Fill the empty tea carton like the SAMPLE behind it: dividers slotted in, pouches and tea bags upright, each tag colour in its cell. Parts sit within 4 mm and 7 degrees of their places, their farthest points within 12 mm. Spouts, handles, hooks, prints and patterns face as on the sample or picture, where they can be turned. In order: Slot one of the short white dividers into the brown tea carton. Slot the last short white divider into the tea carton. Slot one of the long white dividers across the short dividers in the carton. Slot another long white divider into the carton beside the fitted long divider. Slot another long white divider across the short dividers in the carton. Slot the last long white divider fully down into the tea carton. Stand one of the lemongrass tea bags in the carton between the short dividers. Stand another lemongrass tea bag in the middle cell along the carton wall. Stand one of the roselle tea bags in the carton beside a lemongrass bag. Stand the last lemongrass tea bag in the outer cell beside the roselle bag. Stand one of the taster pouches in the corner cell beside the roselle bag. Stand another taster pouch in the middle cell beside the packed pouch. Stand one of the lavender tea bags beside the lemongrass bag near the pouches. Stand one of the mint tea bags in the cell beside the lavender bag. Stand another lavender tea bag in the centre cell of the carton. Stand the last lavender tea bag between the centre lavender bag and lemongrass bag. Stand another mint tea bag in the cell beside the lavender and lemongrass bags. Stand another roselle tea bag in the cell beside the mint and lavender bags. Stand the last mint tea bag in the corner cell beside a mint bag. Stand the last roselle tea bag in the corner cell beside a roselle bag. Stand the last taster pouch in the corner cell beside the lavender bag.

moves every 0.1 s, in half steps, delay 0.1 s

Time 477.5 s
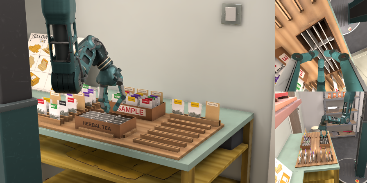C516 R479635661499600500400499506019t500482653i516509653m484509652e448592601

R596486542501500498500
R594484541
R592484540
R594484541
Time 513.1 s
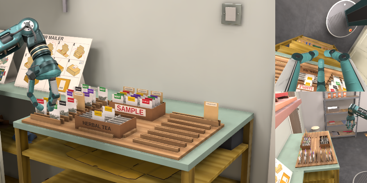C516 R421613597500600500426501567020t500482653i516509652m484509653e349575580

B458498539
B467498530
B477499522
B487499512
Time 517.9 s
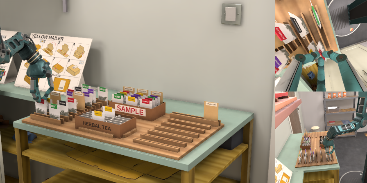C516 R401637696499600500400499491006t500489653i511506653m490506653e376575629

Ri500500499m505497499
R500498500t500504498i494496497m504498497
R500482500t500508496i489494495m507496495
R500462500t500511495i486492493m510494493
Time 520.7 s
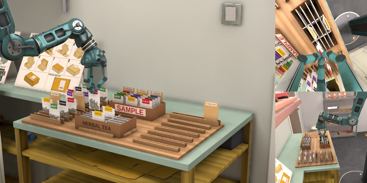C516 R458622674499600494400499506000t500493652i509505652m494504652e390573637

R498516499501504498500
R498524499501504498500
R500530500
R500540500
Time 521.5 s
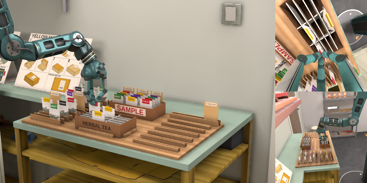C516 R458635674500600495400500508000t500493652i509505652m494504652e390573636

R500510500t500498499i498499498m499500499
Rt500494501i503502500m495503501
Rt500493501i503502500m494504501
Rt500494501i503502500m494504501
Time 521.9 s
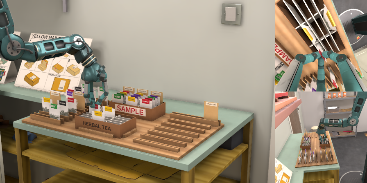C516 R458637674500600495400501508008t500487653i511507652m490506652e390573636

Rt500498500m497502500
R498496499i501500500
R498484499
R495472502t500497500i502501500m498501500
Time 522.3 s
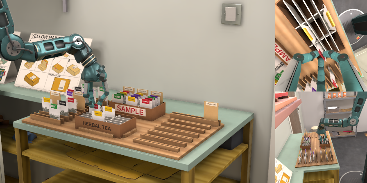C516 R458635674500600495400501508013t500485653i513508652m487508652e390573636

R477470512i503502500m497502500
R454476525500498500500t500497500
R432484536502498501500
R417490543502498501500
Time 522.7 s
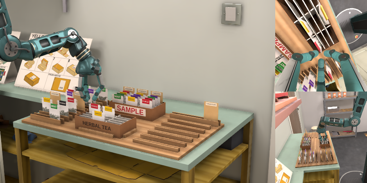C516 R449630679500600495400501507020t500482653i516509652m484509652e385574635

R409490548504498500500
R409490548504496500500
R410490546
R410490546503498504500
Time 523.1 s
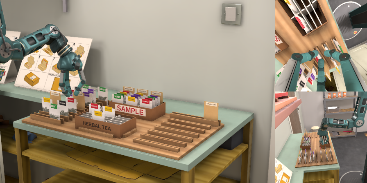C516 R429628689501600498400501505020t500482653i516509652m484509652e380575633

R412490547504498502500
R415492547
R429492538502498501500
R446494527
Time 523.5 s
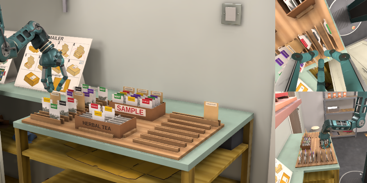C516 R411626698501600499400501503020t500482653i516509652m484509652e378575635

R469496515501498503500
R489500508
hold
R500500500
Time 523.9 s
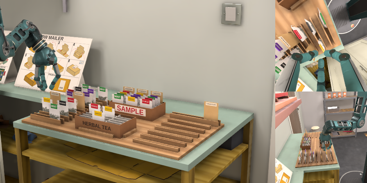C516 R407626701500600500400500503020t500482653i516509652m484509652e378574637

hold
hold
R500514500
R503528499502498501500
R503542499502496501500
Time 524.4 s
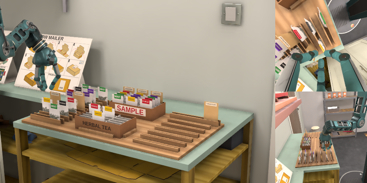C516 R407628701500600500400500502020t500482653i516509652m484509652e378574636

R501548498t500503500i498499500m502499500
R501540498500498500500t500505500i496498500m504498500
R501526498t500505500
R500512500t500505500i496498500m504498500
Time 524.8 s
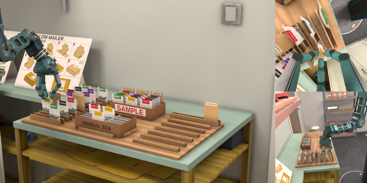C516 R407636700499600500400499500014t500485653i514508652m486508652e378575636

Rt500505500i496498500m504498500
Rt500505500i496498500m504498500
Rt500505500i496497500m505497500
Rt500500499i500500499m505497500
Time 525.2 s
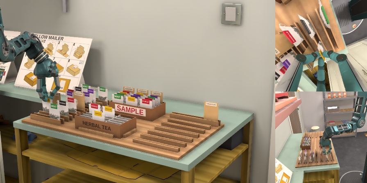C516 R407637700500600500400500500006t500491653i511506653m490506653e378575636

Rt500499499i500500499m505497499
R500498500t500504499i495497498m503498498
R500484500t500508498i490494496m506496496
R500468500t500511495i486492493m510494493
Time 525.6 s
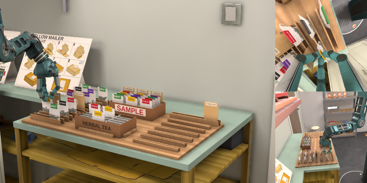C516 R407637700500600500400500500003t500492653i511506653m493504653e377575635

R500452500m511494493
R500440500
R500434500
R503434499
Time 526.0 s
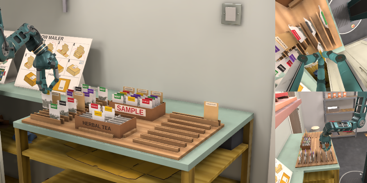C516 R407625700500600501400500500000t500493652i509505653m493504652e378575636

R515444490
R529458480
R553476463498502499500
R574492449499504497500
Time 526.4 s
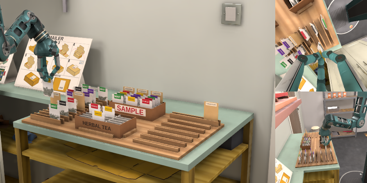C516 R412614697500600500400500500000t500493652i509505653m493504652e378575635

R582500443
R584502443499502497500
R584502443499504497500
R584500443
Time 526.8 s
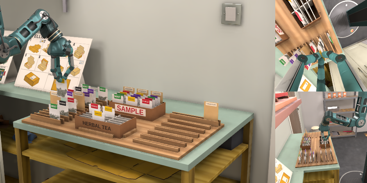C516 R430614685501600500400501503000t500493652i509505653m493504652e380575631

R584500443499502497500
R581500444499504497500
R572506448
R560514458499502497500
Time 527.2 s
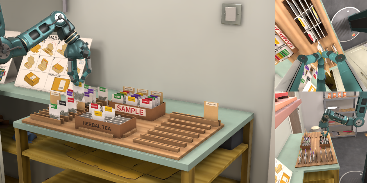C516 R448614673501600500400501505000t500494652i509505653m494504652e383575631

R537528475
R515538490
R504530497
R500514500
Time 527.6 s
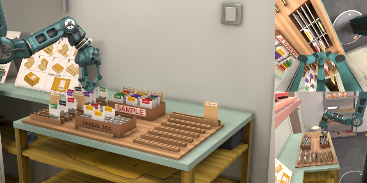C516 R454621668502600500400502506000t500493652i507504652m494504652e383575630

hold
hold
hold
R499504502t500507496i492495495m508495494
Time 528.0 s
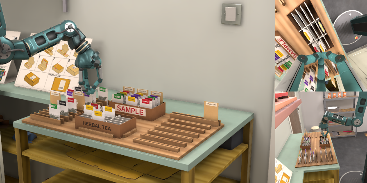C516 R454622668502600500400502506000t500493652i507504652m494504652e383575630

R499510502t500500499i498499498m501499498
R499520502499500502500t500492500i505503500m494503500
R499530502501500503500t500490500i508504501m492505501
R500540504
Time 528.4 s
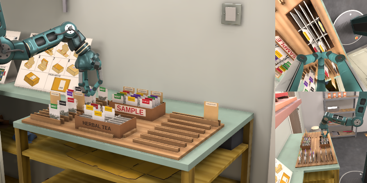C516 R454625668502600499400502506004t500489652i509505651m491505651e383575630

R500546504501500503500
R498540504t500500501i501501500m499501500
R499532502t500502501i497499500m503499500
R500520500t500504500i496498500m504498500
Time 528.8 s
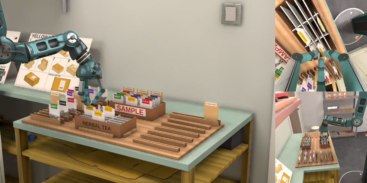C516 R454634669500600500400500506016t500483652i514508652m486508652e384575631

R500510500t500506500i496498500m504498500
Rt500505500i496497500m504497500
Rt500505500i495497500m504497500
Rt500501500i500500499m505497500
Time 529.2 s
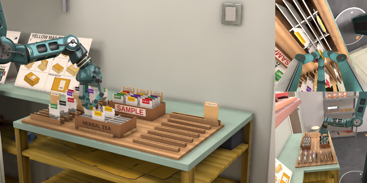C516 R454636669500600500400500506007t500489653i511506653m490506653e384575631

Ri500500499m505497499
Rt500503499i496498498m503498498
Rt500506497i491495496m506497496
Rt500509496i487492494m509495494
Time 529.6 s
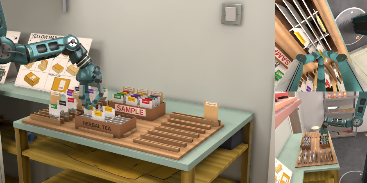C516 R454636669500600500400500506003t500490653i511506653m493504653e384575631

Rt500509495i486492492m510494493
Ri487492493
R500496500
R500494500
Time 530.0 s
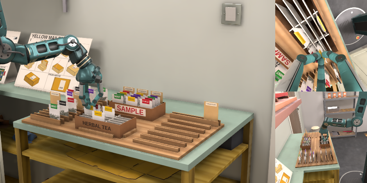C516 R454636669500600500400500506000t500492652i509505653m494504651e384575631

R501494498
R502496496
R503498495
R502502496503502499500
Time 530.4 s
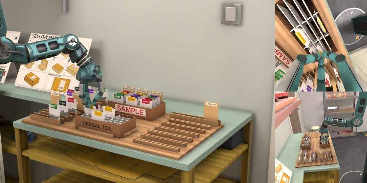C516 R454635669500600500400500506000t500492652i509505653m494504651e384575630

R501504498
R500504500500500500500
Rt500504497i491495495m506497496
Rt500498499i498499498m499501499
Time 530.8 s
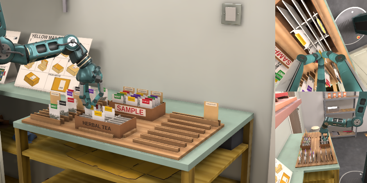C516 R455636668500600501400500506000t500492652i509505653m494504651e383575630

Rt500494501i503502500m495503501
Rt500494501i503502500m494503501
Rt500494502i503502500m494503502
Rt500498501m497502501
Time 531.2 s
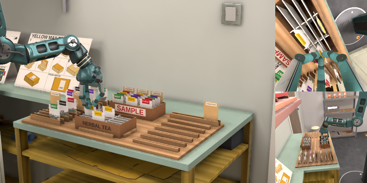C516 R455636668500600500400500506010t500486652i512507653m489506652e383575630

Ri501500500
Rm501500500
hold
hold
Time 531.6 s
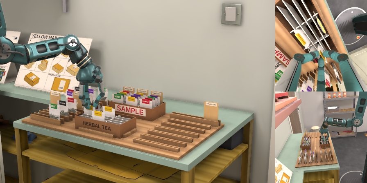C516 R455636668500600501400500506013t500485653i513507652m487507653e383575630

R499502502t500500499
R498504504
R498504504500498500500
R498502504
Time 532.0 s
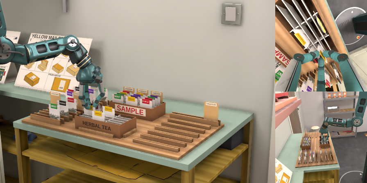C516 R454636669500600501400500506012t500485652i513507652m488507653e383575630

R498502504
hold
hold
Rt500502500i498499500m503498500
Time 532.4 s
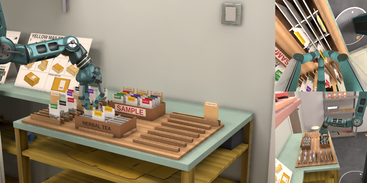C516 R454636669500600501400500505012t500485652i513507652m488507653e384575630

Rt500504500i496497500m505497500
Rt500504500
Rt500504501i495497500m505497500
Rt500505500i500500499m501500499
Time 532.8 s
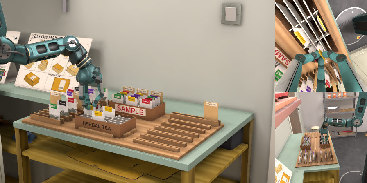C516 R454636669500600501400500506005t500489653i511506653m492505653e384575630

Rt500505500
Rt500502499i496497498m504498498
Rt500504497i490494496m509495496
Rt500507496i486492494m512493494
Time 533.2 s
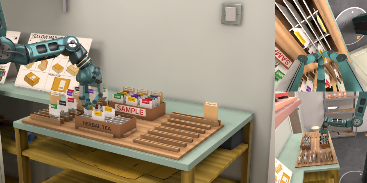C516 R454636669500600501400500506002t500492653i510506653m493504653e384575630

Rt500509495i486492492m513493493
hold
Rt500508496
hold
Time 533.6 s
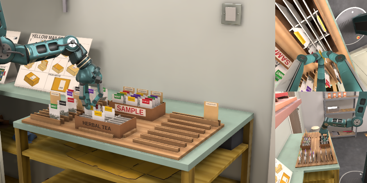C516 R454636669500600501400500506000t500492652i509505653m494503653e384575630

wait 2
R500496500
R500492500
R503488499
R505488498
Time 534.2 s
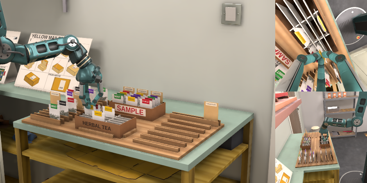C516 R454635669500600500400500505000t500492652i509505653m494503653e384575630

R505492498
R504496500
hold
hold
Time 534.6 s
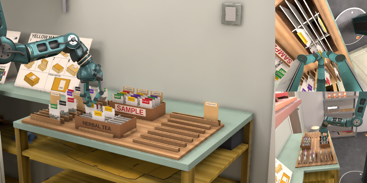C516 R455634669500600501400500506000t500492652i509505653m494503653e384575631

hold
R499506497
R498510495
R498510495
R497510496498502499500
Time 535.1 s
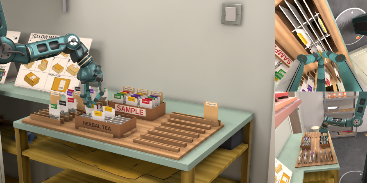C516 R455635668500600500400500505000t500492652i509505653m494503653e384575630

hold
R498504499500500500500
Rt500504497i491495495m507496495
Rt500498499i498499498m500500498
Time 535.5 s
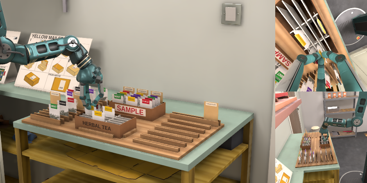C516 R455636668500600500400500506000t500492652i509505653m494503653e383575630

Rt500494500i503502499m494503499
Rt500494501i503502500m494504501
Rt500494501i503502500m494504501
Rt500498500i501501500m497502501
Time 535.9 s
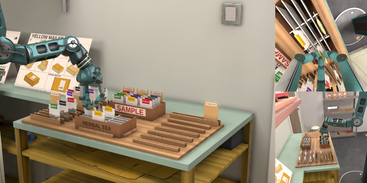C516 R455636668500600500400500506010t500487652i512507652m489506652e383575630

hold
Rt500501500
hold
hold
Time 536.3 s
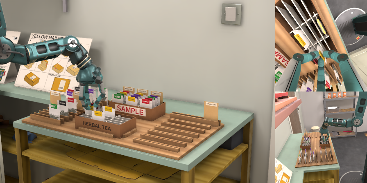C516 R455636668500600500400500506012t500485652i513507652m487507653e383575630

R499484502
R497470505t500497500i503501500m498501500
R481470522t500496500i503502500m497502500
R461476542
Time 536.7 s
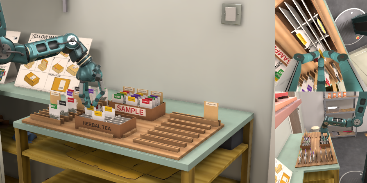C516 R454632669501600500400501506015t500484652i514508652m486508653e383575630

R442484559499498502500
R431488571
R428490577500498500500
R428490577500498500500
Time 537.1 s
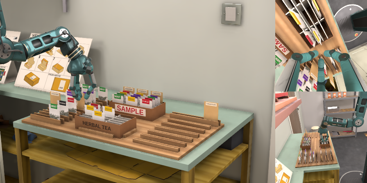C516 R441629682500600499400500505019t500482652i516509652m484509653e382575633

R428490577
R428490577501498503500
R428490577501496503500
R430490573
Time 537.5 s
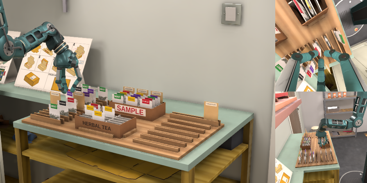C516 R425627699500600499400500503019t500482652i516509652m484509653e382574640

R441492561499498502500
R456494547
R476496528
R490498510
